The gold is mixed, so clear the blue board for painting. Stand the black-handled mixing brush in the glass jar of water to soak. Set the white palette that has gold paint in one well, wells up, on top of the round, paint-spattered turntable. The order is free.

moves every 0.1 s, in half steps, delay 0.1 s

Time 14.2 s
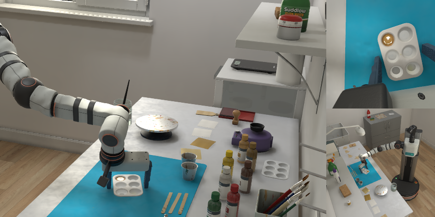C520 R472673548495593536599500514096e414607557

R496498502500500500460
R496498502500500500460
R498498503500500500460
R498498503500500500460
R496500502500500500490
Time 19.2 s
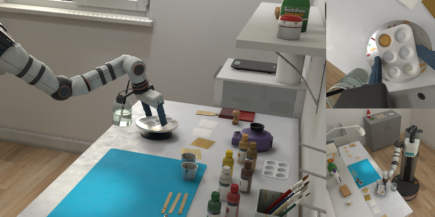C520 R498662662529593522560500420082e419627632

hold
hold
hold
hold
R499500502500500500513
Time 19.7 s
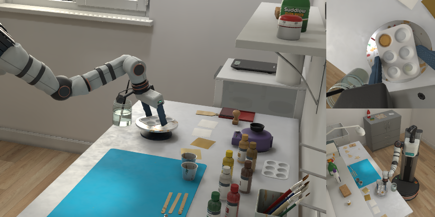C520 R498662662529593522560500420082e419627632

hold
hold
R497498500
R494490501
R490470503
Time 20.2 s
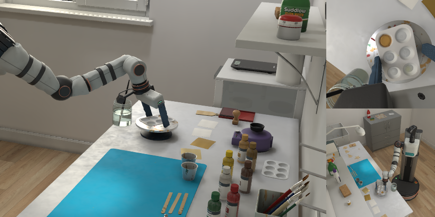C520 R498662662529593521560500420096e419627632

R486446502
R484424498
R483416493
R486426492
R489446495
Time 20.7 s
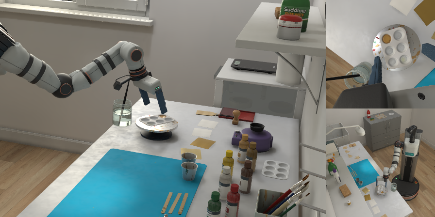C520 R494645662529593522560500420096e421624634

R494472498
hold
hold
hold
hold
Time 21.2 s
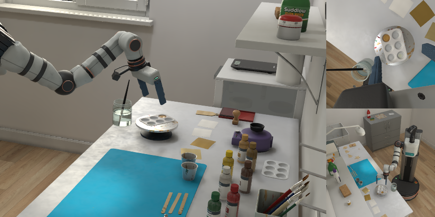C520 R493640661529593522560500420096e421623634

R498498499
hold
R498498499
hold
hold
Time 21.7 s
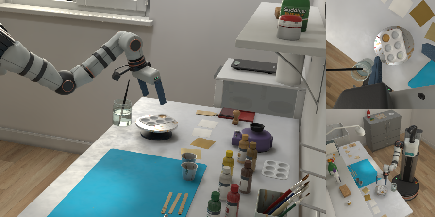C520 R494640661529593522560500420096e422623634

hold
hold
hold
hold
hold
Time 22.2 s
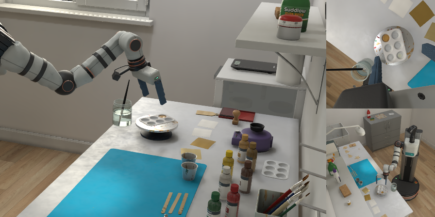C520 R494640661529593522560500420096e422623634

hold
hold
hold
hold
hold
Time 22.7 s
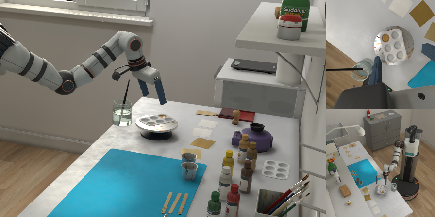C520 R494640661529593522560500420096e422623634

hold
hold
hold
hold
hold
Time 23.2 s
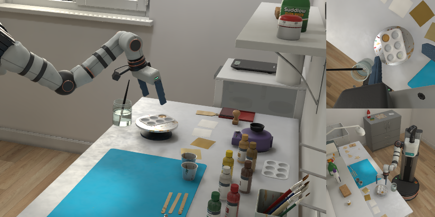C520 R494640661529593522560500420096e422623634

done
